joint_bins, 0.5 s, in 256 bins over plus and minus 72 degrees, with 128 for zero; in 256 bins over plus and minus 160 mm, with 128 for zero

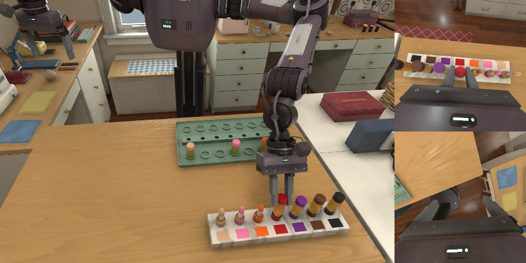R joints -16 140 24 107 -73 45 132, 444 -323 1184, 0 0 -100, 0 -100 0, 110. L joints 100 47 -118 70 -46 -10 -49, 705 396 982, 55 16 -82, 29 -96 0, 25. Torso joints 771. Base. Camera 1072 242 1500, -74 -13 -66, -18 98 1

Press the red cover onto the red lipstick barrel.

128 128 128 128 128 128 128 255 127 125 128 123 127 132 127 0 128 128 128 128
